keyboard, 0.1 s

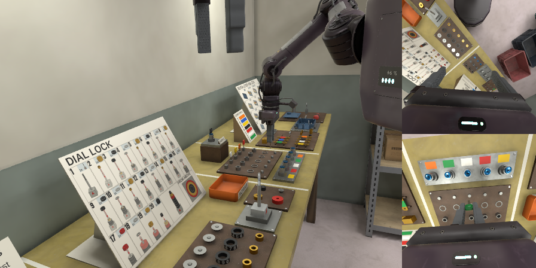R 261 365 1162, 0 100 0, -43 0 -90, 18. L 24 -4 449, 0 100 0, 31 0 -95, 110. Base. Camera 471, -2 27 96, 100 6 0

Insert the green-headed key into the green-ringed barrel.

R> d20 f1 w4 x18
